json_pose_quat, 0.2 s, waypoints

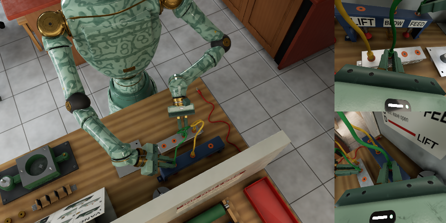R 659 28 122, 29 81 -51, 94 -33 2, 12. L 530 131 59, 84 -17 -52, -20 -98 -1, 12. Base. Camera 961 -78 1185, -44 14 -89, 34 94 -2
{"right": {"position": [0.659, 0.028, 0.122], "rotation": [0.280, -0.708, -0.505, -0.407], "gripper": 0.012}, "left": {"position": [0.530, 0.131, 0.059], "rotation": [0.047, 0.866, -0.091, 0.489], "gripper": 0.012}, "base": [0.000, 0.000, 0.000]}

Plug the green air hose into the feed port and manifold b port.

{"right": {"position": [0.660, 0.029, 0.107], "rotation": [0.275, -0.715, -0.511, -0.390], "gripper": 0.000}, "left": {"position": [0.531, 0.131, 0.044], "rotation": [0.048, 0.879, -0.091, 0.466], "gripper": 0.000}}
